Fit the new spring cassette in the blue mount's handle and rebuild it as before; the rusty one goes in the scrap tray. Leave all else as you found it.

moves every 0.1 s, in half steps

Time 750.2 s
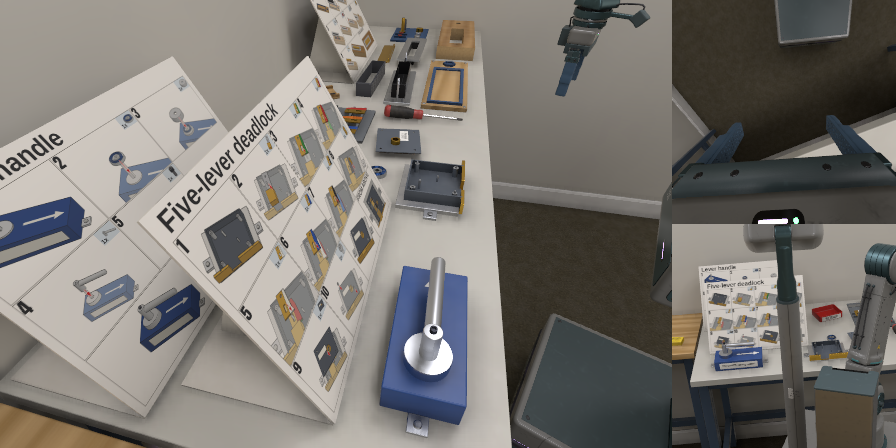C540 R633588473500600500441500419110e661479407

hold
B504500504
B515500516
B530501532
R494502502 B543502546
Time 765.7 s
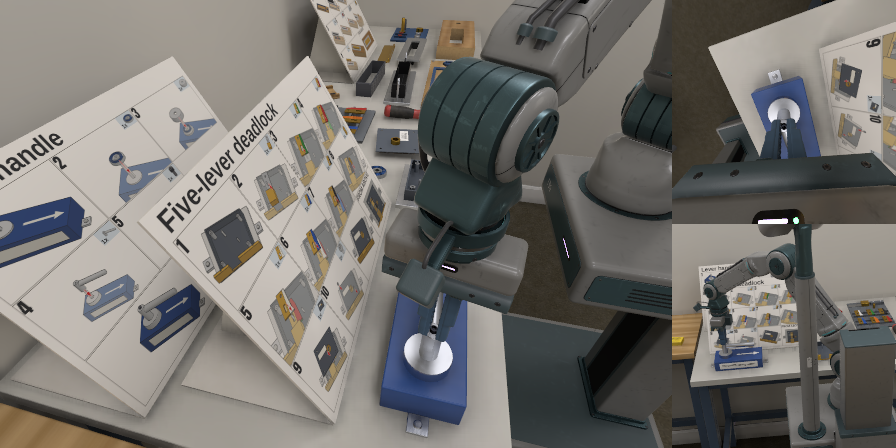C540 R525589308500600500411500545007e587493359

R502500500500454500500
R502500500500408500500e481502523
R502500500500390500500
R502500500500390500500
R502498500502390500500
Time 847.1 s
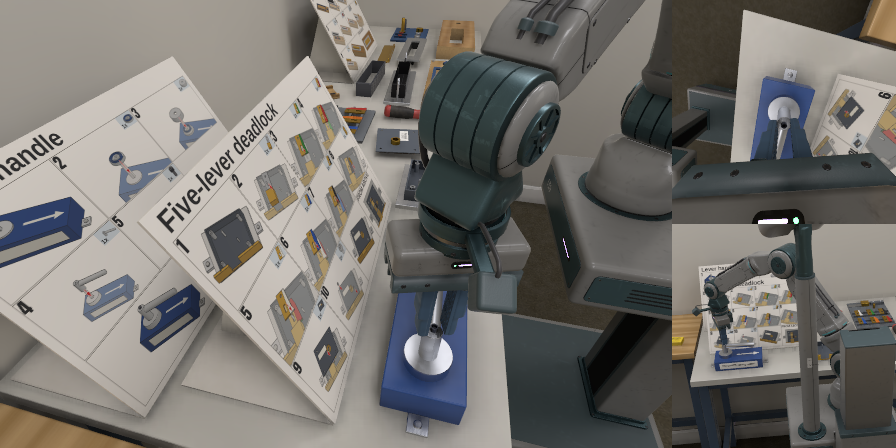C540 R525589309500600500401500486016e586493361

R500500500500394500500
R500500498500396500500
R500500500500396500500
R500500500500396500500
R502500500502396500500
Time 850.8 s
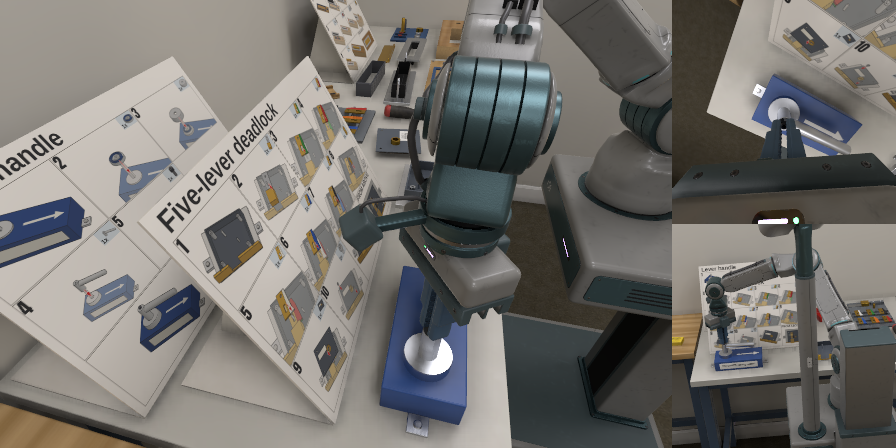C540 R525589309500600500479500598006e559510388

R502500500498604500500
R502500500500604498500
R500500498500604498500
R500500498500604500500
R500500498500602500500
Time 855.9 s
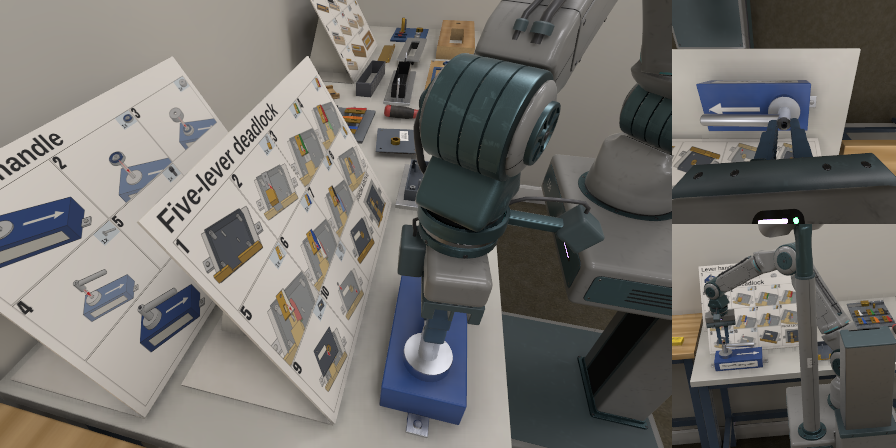C540 R525589309500600500492500400016e581494367

R502500500500390500500
R500500502500390500500
R500500500500390500500
R500500498502390500500e475512525
R500500500502390500500
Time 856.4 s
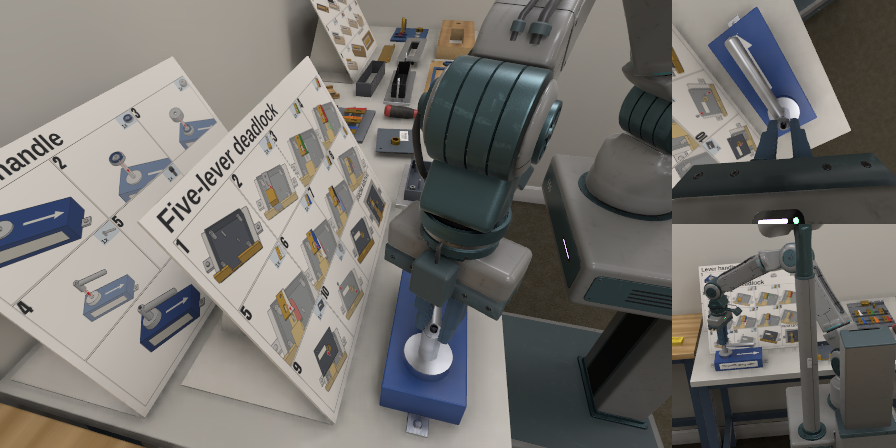C540 R525589309500600500582500442016e575496373

R500500502500390500500
R500500500500390500500
R500500500500390500500
R500500498500390500500
R500500500502390500500
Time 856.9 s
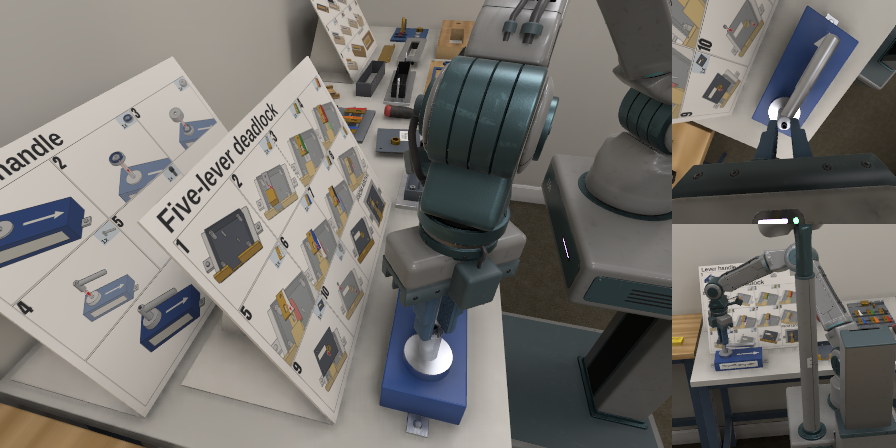C540 R525589309500600500591500541016e569500379

R500498500502390500500
R502500500500390500500
R502500500500392500500e473524527
R500500500500392500500
R498500500500390500500
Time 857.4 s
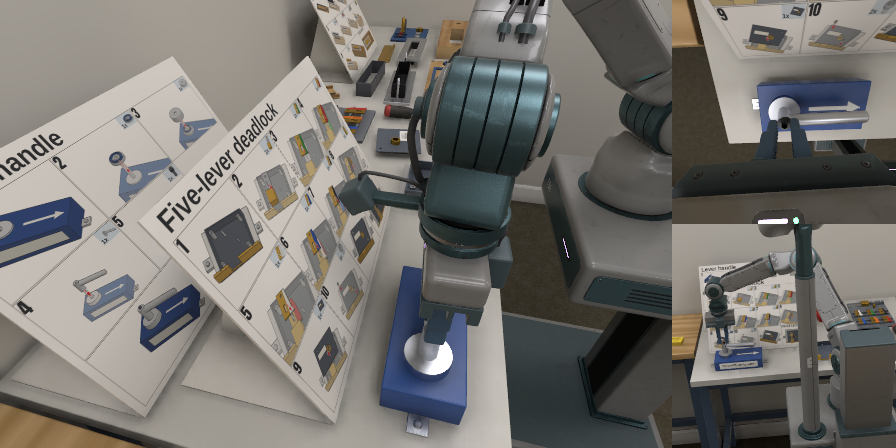C540 R525589309500600500512500599016e562506385

R500500500500390500500
R502500500500390500500
R500500500500390500500
R500500500500400502500
R500500500500440502500e486520511
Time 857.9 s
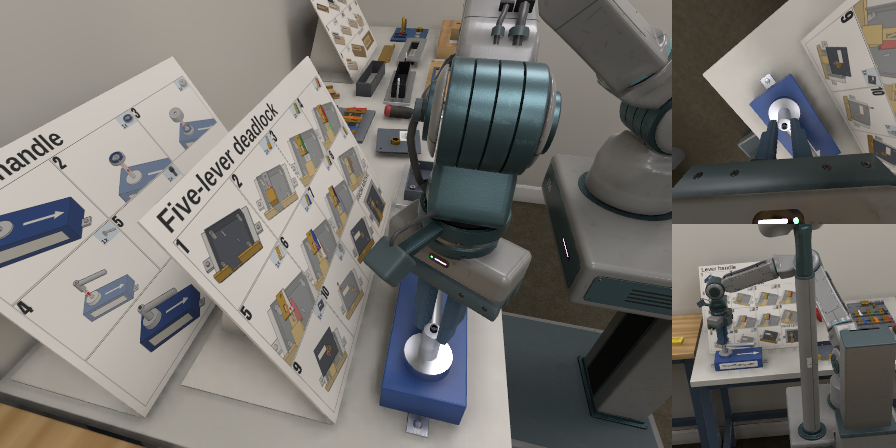C540 R525589309500600500425500567016e556512390

R502500500500480500500
hold
R500500500500500500484
hold
hold
hold
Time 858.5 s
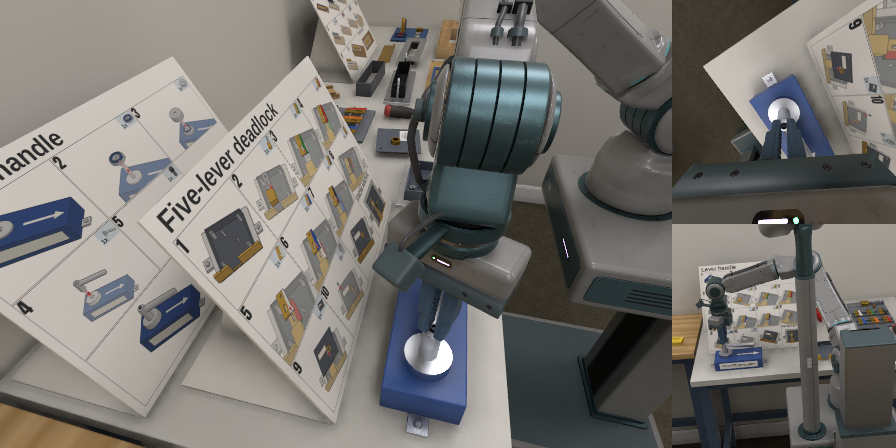C540 R525589309500600500423500564007e555514391

hold
hold
R502500500500546500500
R502500500500592500500
R502500500500610500500
R502500500500610498500
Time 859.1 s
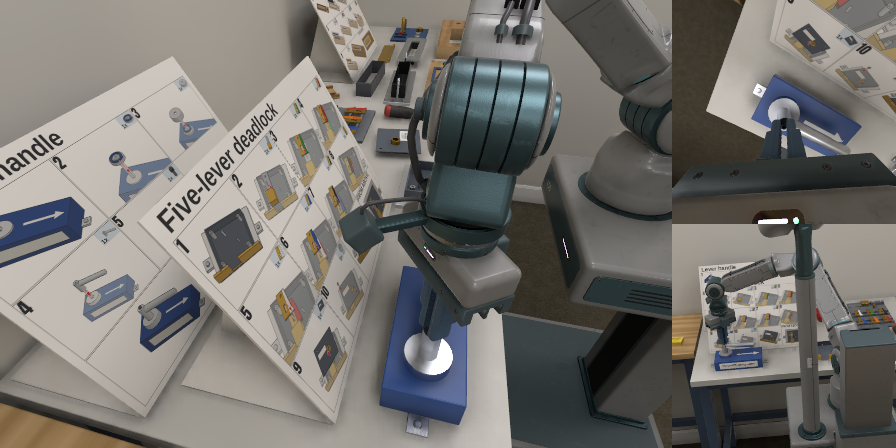C540 R524589309500600500477500597007e559509388

R502500500498610498500
R502500500498610500500
R502500500500610500500e521478481
R502500500500610500500
R502500500500610500500
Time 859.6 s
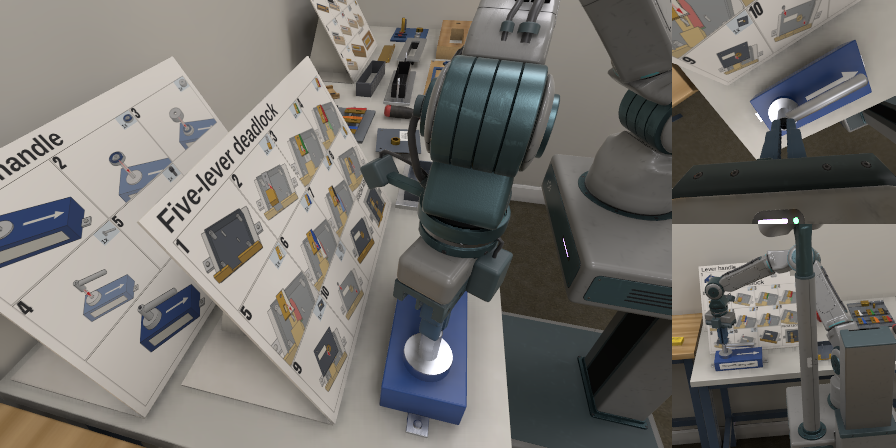C540 R525589309500600500572500569007e565502383

R502502498500610500500
R500502498498610500500
R500502498498610500500
R500502498498610500500
R500502498498610500500
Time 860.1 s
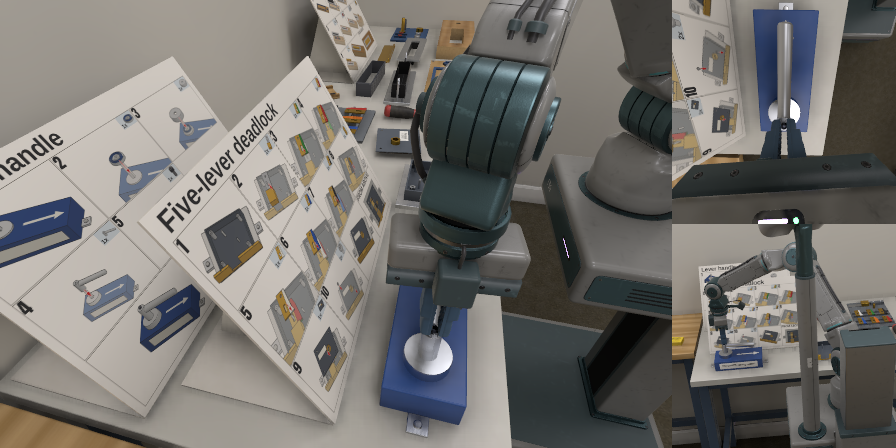C540 R525589309500600500596500473007e572497376

R500502500500610500500
R500502500500610500500
R498502500500610500500e517494483
R498502500500610500500
R498502500500610500500
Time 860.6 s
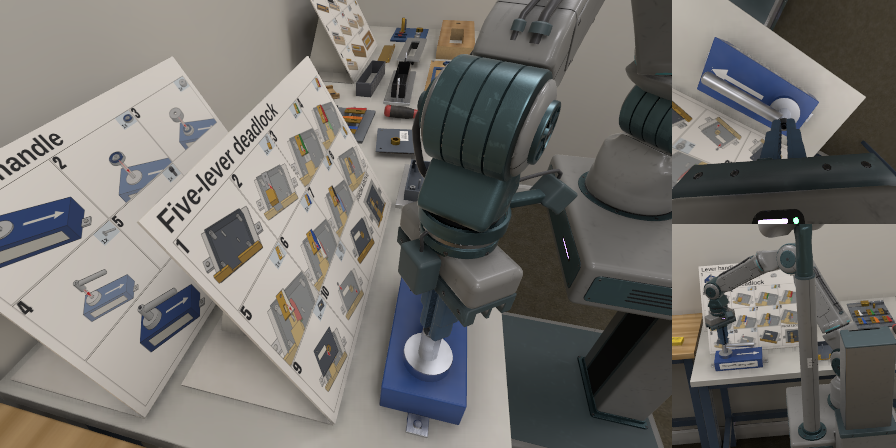C540 R525589309501600500526500403007e578495370

R498502500500610500500
R498502500500610502500
R498502502500610502500
R498502502500610500500
R498502502500610500500
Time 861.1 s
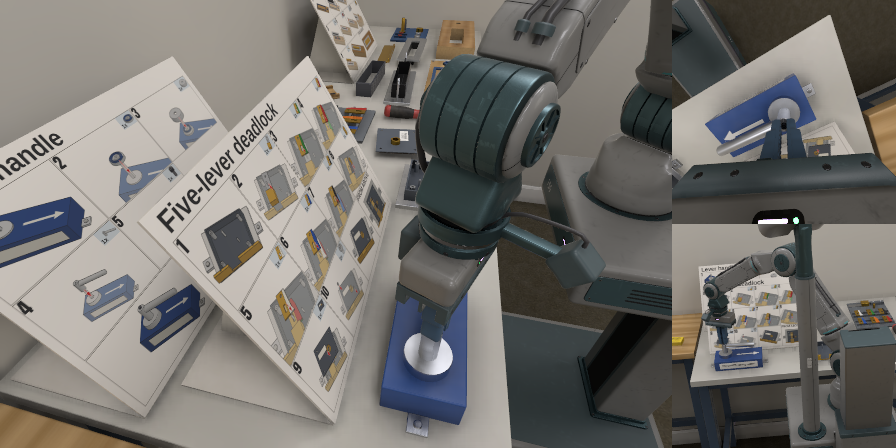C540 R525589309501600500430500428007e583494364

R498502502500610500500
R498502502500610502500
R498502504500610502500
R500502504500604500500
R500502504500564500500
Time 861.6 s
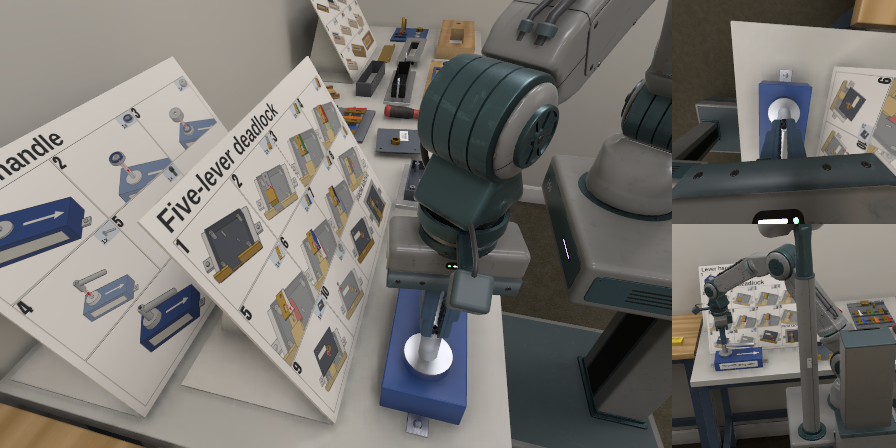C540 R525589308500600499402500517007e588493359

R500502504502522500500
hold
hold
R500500500500500500500
hold
hold
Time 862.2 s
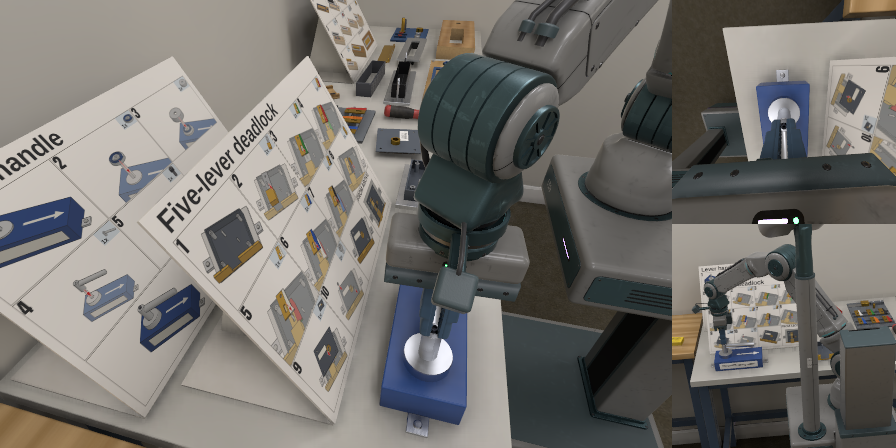C540 R525589308500600500402500522007e588493358

hold
R500500502500500500510
R500500502500500500509
hold
hold
R500500500500496500500
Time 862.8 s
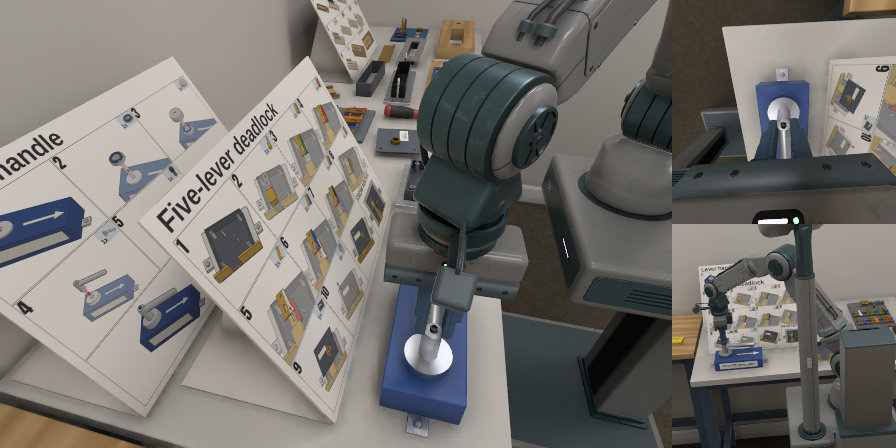C540 R525589309500600500402500522016e588493358

R500500500500462500500
R500500502502418500500
R500500504502394500500
R500500502500390500500
R500500500500390500500
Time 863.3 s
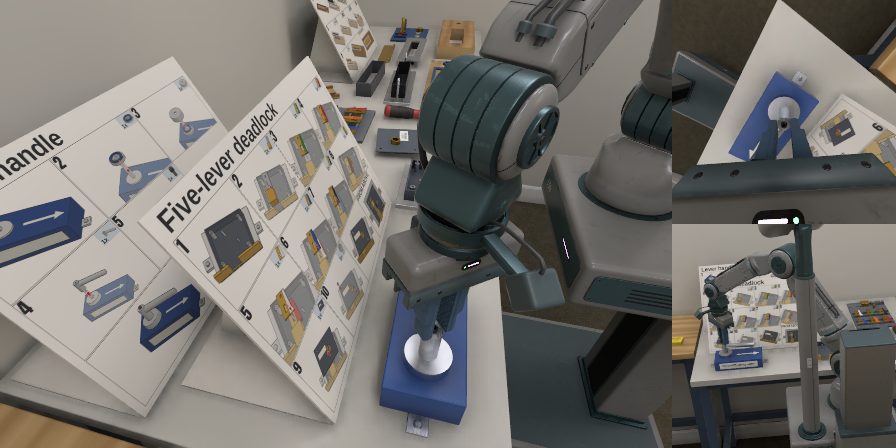C540 R525589309500600500412500452016e585493362

R500500500500390500500
R500500500500390500500
R500500500500390500500
R500500500500390500500
R500500500502390500500
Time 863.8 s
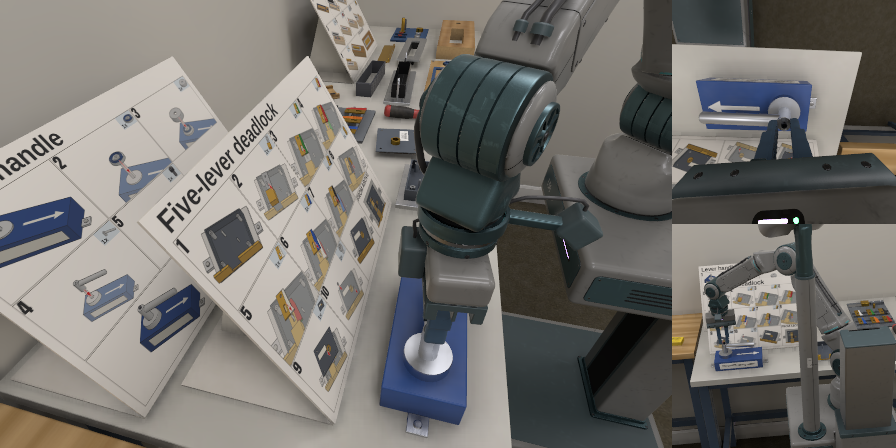C540 R525589309500600500496500400016e581494367

R502500500502390500500
R502500498500390500500
R500500500500390500500
R500500500502390500500
R500500500502390500500e473514525
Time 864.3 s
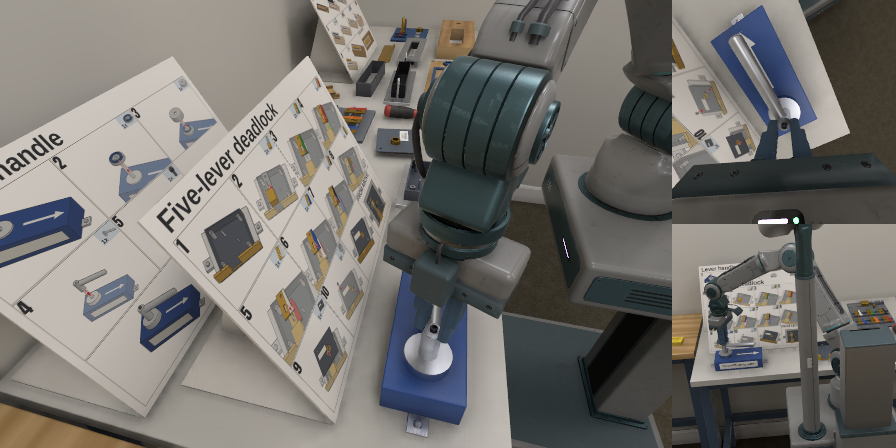C540 R525589309500600500584500446016e575496373

R500498500500390500500
R500500502500390500500
R500500500500390500500
R500500498502390500500
R500500500502390500500
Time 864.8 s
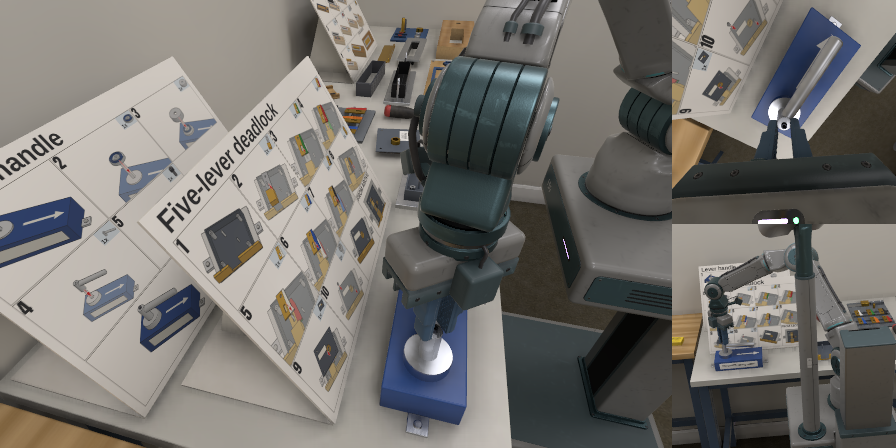C540 R525589309500600500589500545016e569500380

R502500500500390500500
R500500500500390500500
R500500500500390500500
R500500500500390500500e473528523
R500500500500392500500
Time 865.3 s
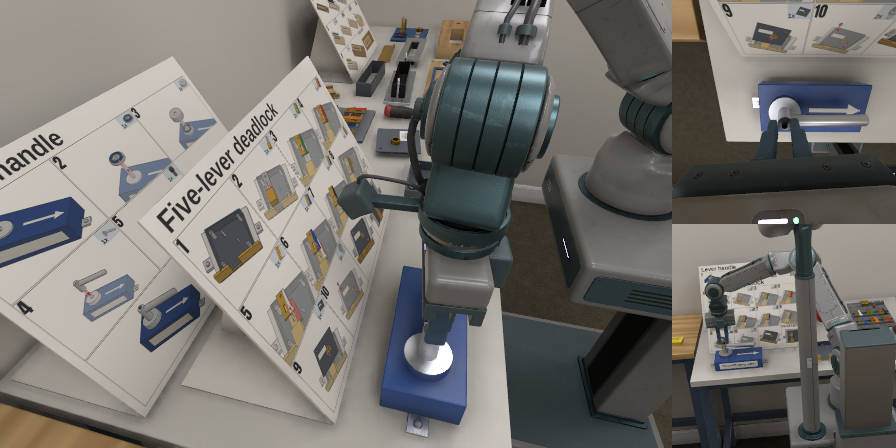C540 R525589309500600500507500600016e562506385

R500500500500392500500
R502500500500390502500
R500500500500392502500
R500500500502426500500
Re490512506
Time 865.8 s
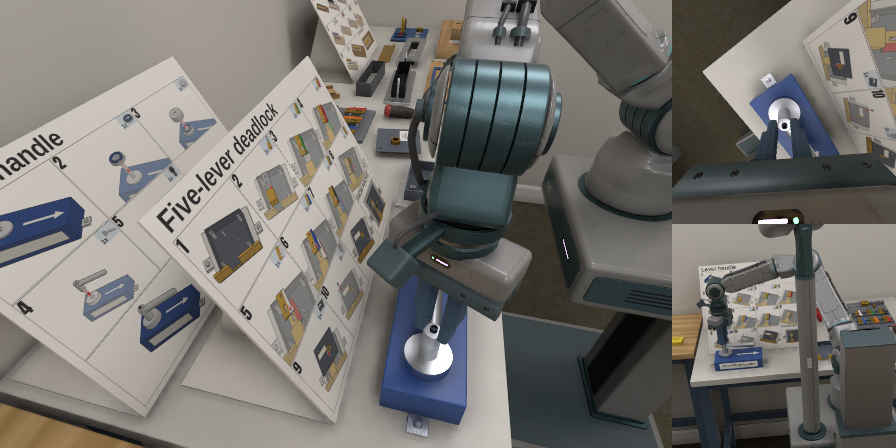C540 R525589309500600500425500566016e557512390

R500500500500496500500
R500498502498500500484
hold
hold
hold
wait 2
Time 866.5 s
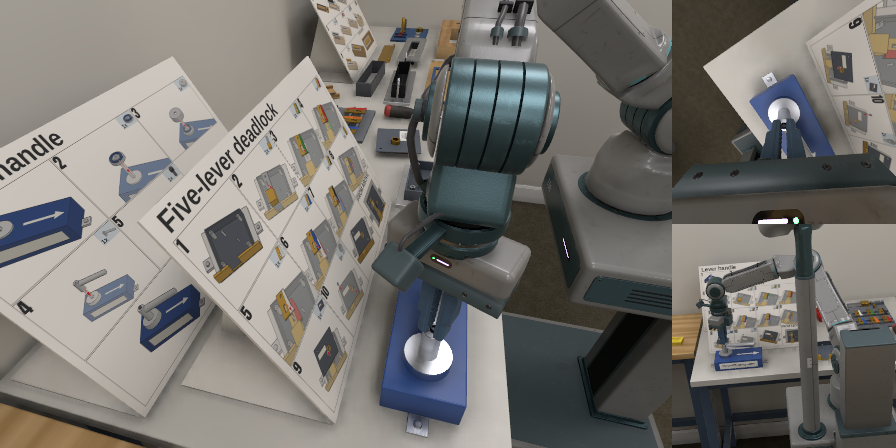C540 R525589309500600500423500564006e556513390

R502500500500546500500
R502500500500592500500
R502500500500608500500
R502500500500610498500
R502502500500610498500
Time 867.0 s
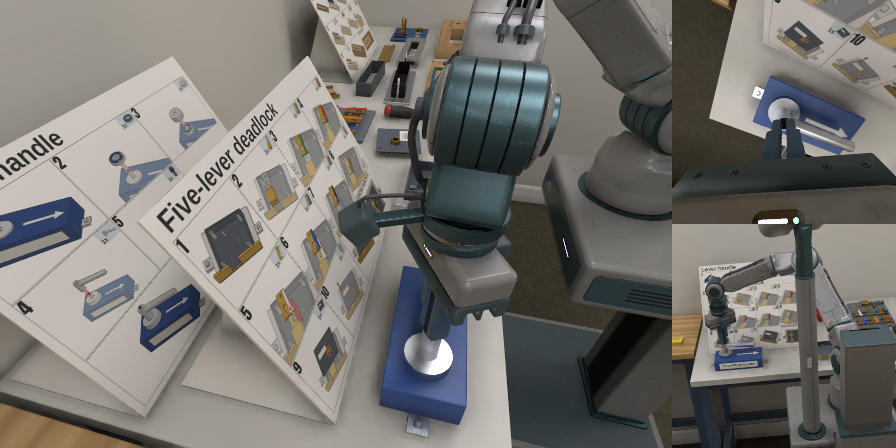C540 R525589309500600500488500599006e561507387

R502502500500610500500e521480481
R502502500500610500500
R500502500500610500500
R500502500498610500500
R500502500498610500500
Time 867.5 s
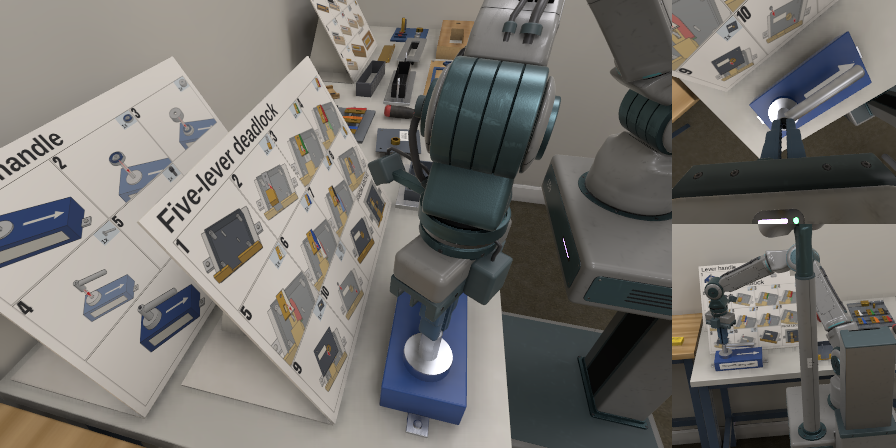C540 R525589309500600500579500561006e568501381

R500502500500610500500
R500502500500610498500
R500502500500610500500
R500502500500610500500
R500502500500610500500
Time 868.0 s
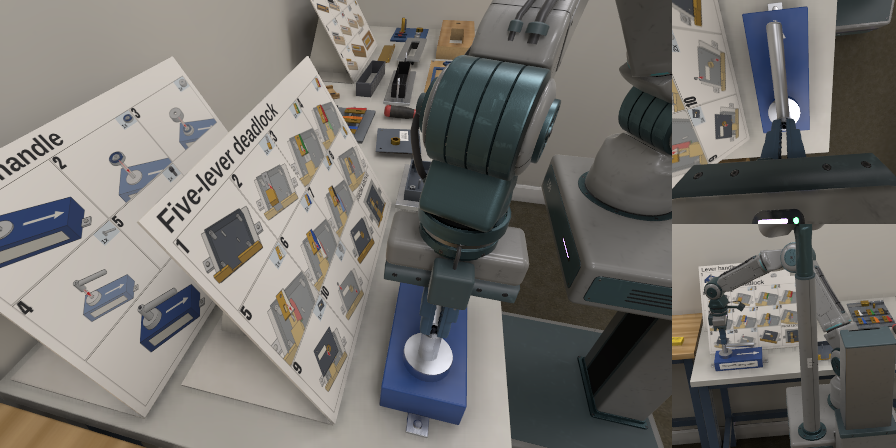C540 R525589309500600500593500463006e574497374

R500502500498610500500
R500502500500610500500
R498502500500610500500
R498502500500610500500e515494483
R498502500500610500500
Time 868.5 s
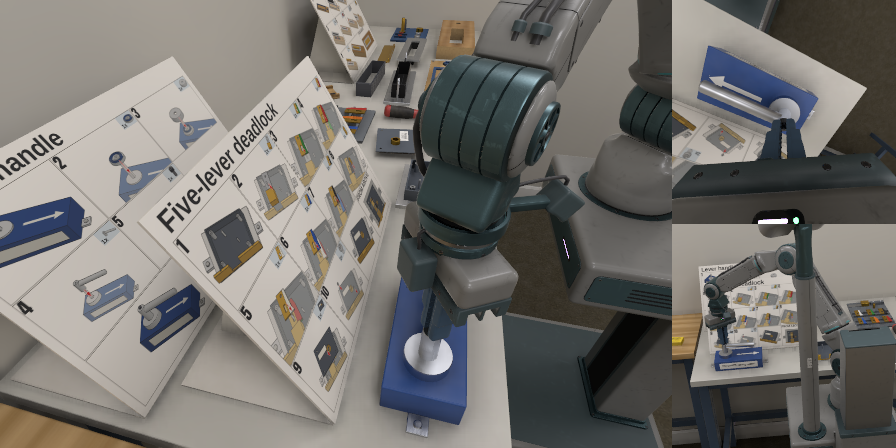C540 R525589309500600500516500401006e579494368

R498502502500610500500
R498502502500610502500
R498502502500610502500
R498502502500610500500
R498502502500610500500
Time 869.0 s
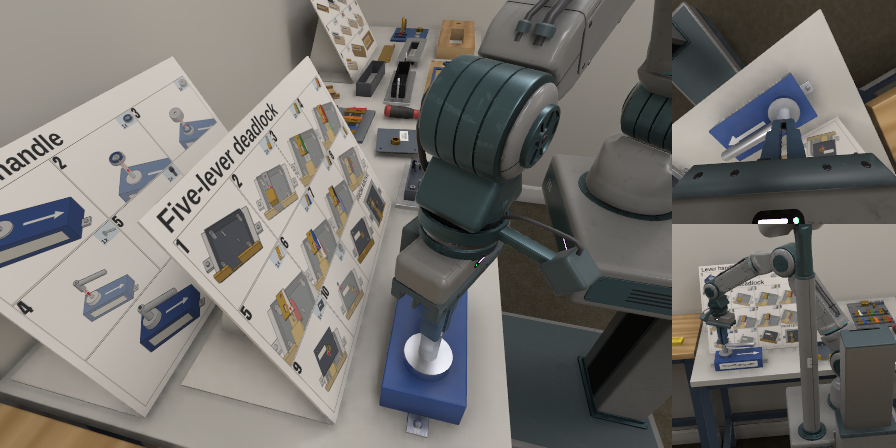C540 R525589309500600500423500436006e584493362

R498502504500610500500
R498502504500610500500
R500502504500602500500
R500502504502564502500
R500502504502524500500
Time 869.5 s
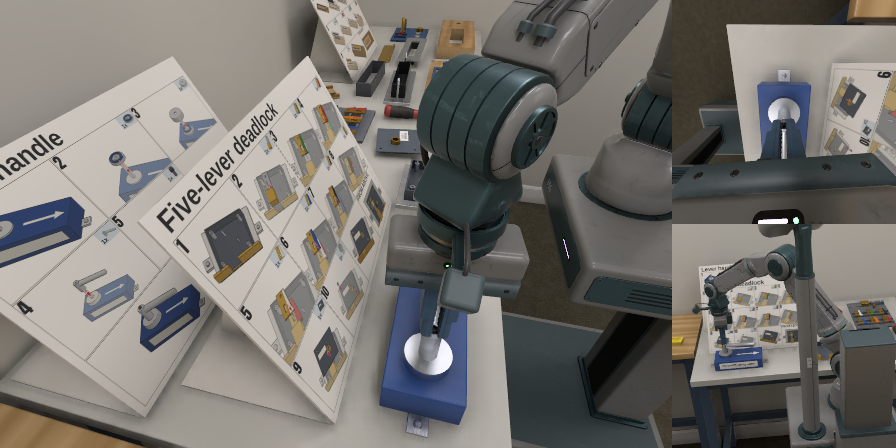C540 R525589308500600499402500520006e588493357

hold
hold
R500500502500500500500
hold
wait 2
R500500500500500500500
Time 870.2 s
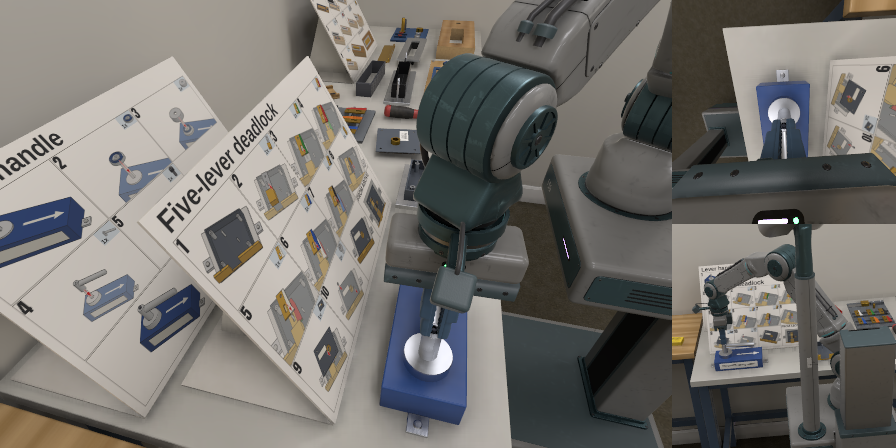C540 R525589308500600499403501523006e588493357

hold
hold
hold
R500500500500500500510
hold
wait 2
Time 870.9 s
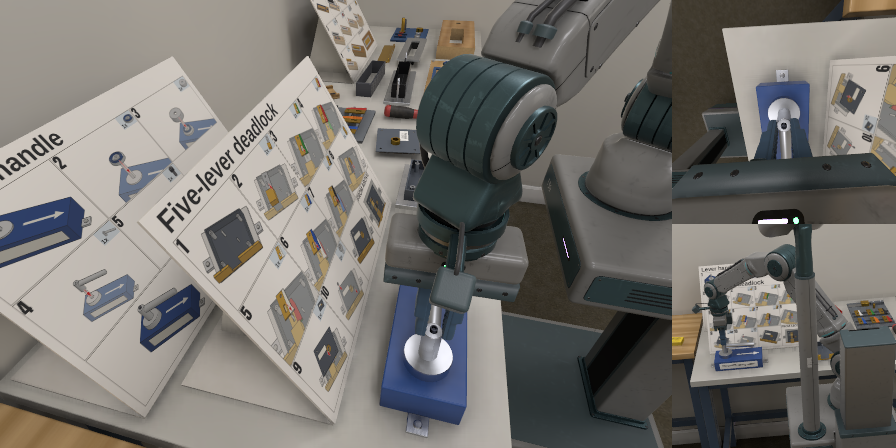C540 R525589308500600499403501523016e588493357

R500500502500488500500
R500500502502446500500
R500500504502408500500
R500500502500392500500
R500500500500390500500
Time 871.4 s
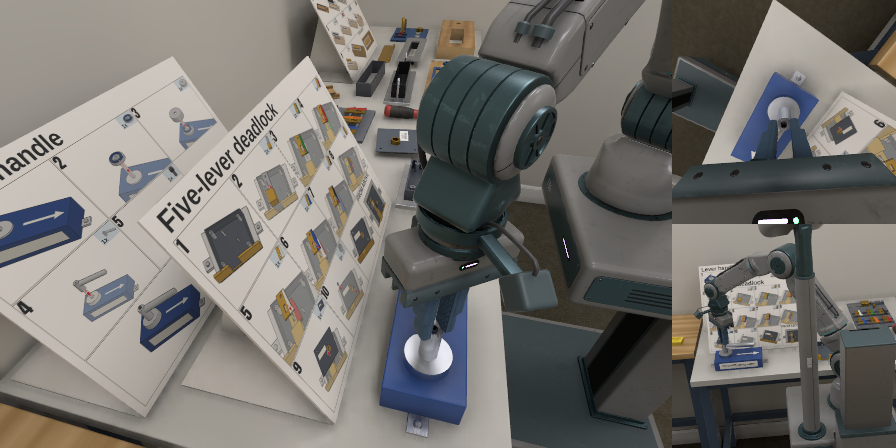C540 R525589309500600500410500456016e586493360

R500500500500390500500
R500500500500390500500
R502500500500390500500
R502500500500390500500
R500500500500390500500
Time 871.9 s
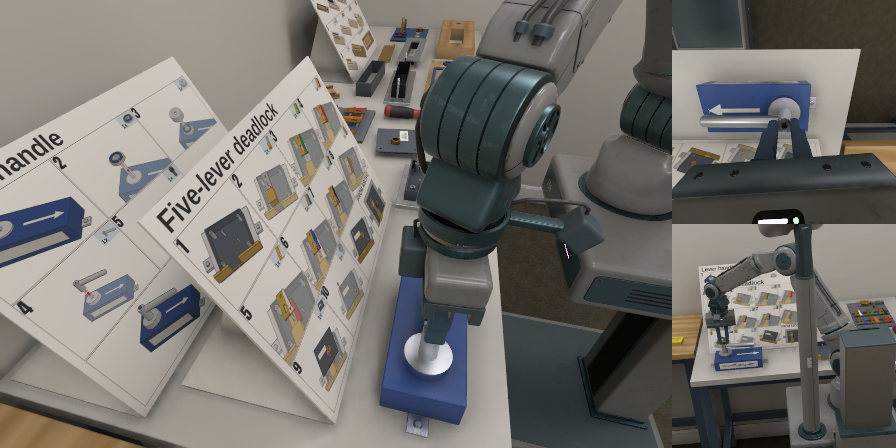C540 R525589309500600500492500400016e582493366

R500500500500390500500
R500500500502390500500
R500500500502390500500
R500500500500390500500
R500500500500390500500
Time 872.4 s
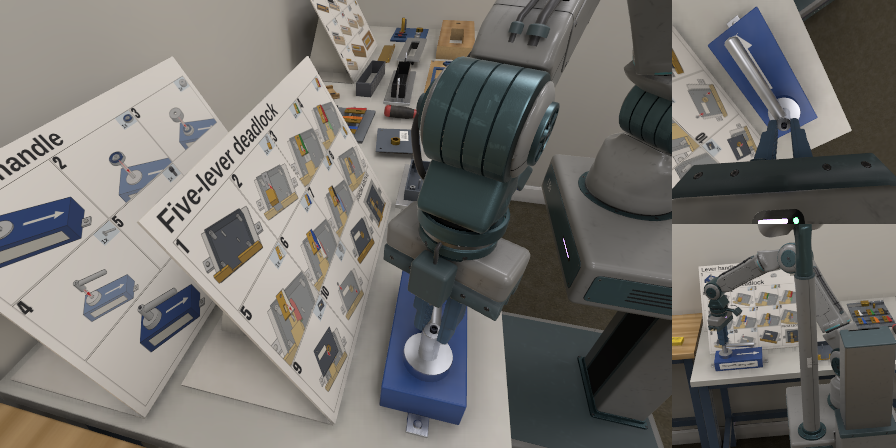C540 R525589309500600500582500442016e576495372

R500500500500390500500
R500500500500390500500e473514527
R500500500502390500500
R500500500500390500500
R502500498500390500500
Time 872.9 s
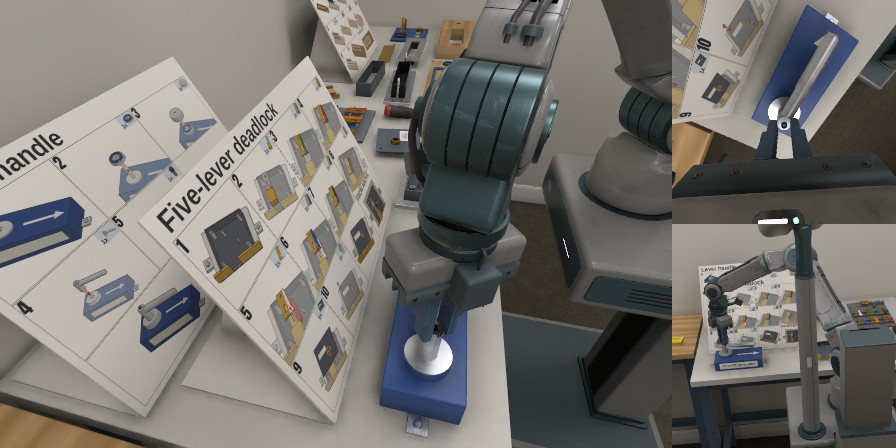C540 R525589309500600500591500541016e570499378

R500500502500390500500
R500500500500390500500
R500500500500390502500
R500500500500390502500
R500498500502390500500e473528523
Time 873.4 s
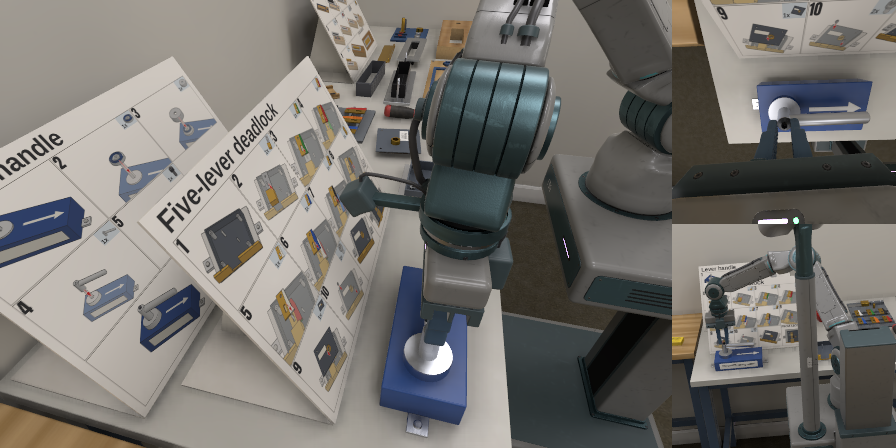C540 R525589309500600500511500599016e564504384

R500500500502390500500
R500500500500390500500
R502500500500390500500
R500500500500402500500
R500500500500442500500
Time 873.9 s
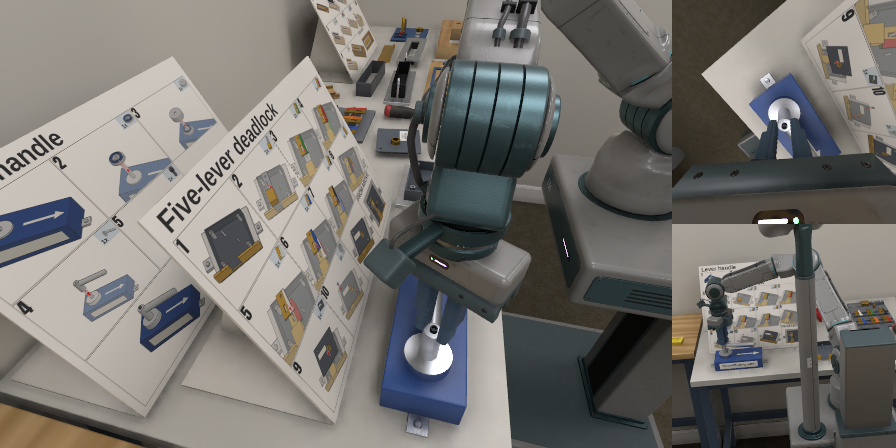C540 R525589309500600500426500567016e557511389

R500500500500480500500
hold
R500500500500500500484
hold
hold
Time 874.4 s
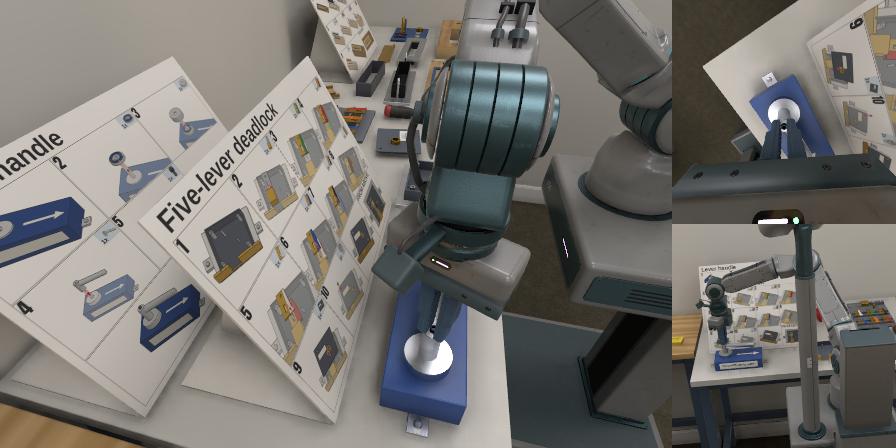C540 R524589309500600500423500564007e557512389

hold
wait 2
R502500500500546500500
R502500500500592500500e516480489
R502500500500610500500
R502500500498610498500
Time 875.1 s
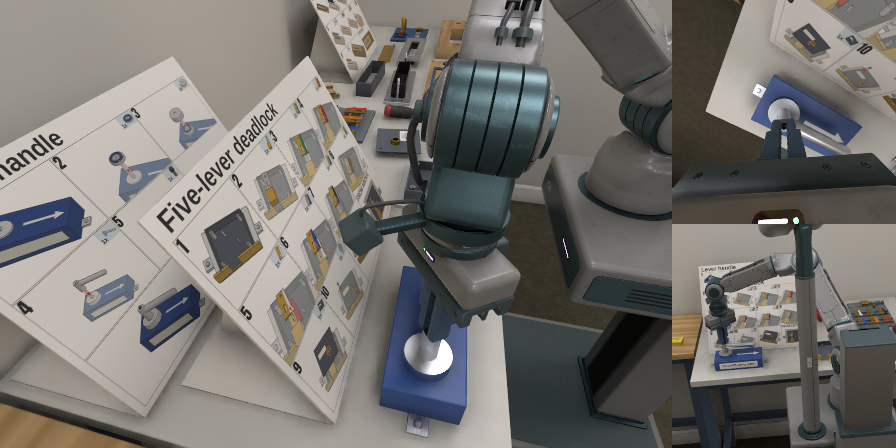C540 R524589309500600500477500597007e560508387

R502500500498610500500
R502500500500610500500
R502500500500610498500
R502500498500610498500
R502500498500610500500
